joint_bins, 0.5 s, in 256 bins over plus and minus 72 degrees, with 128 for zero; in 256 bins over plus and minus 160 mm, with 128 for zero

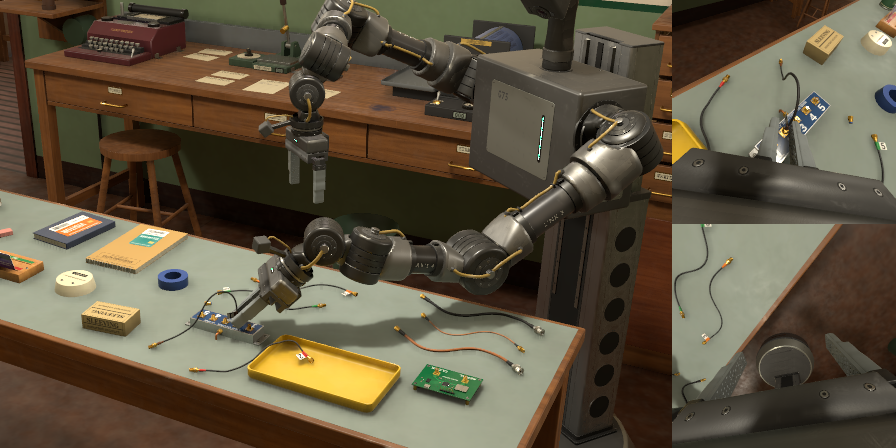R joints 116 11 -110 81 -79 27 158, 576 -123 152, 0 0 -100, 0 -100 0, 110. L joints 54 -3 -2 56 -23 -63 10, 832 145 39, 70 -23 -68, -31 -95 0, 15. Torso joints 613. Camera 1331 1506 849, -42 -82 -40, -90 45 2

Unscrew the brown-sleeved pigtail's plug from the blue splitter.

128 128 128 128 128 128 128 255 126 128 120 133 139 126 133 0 128
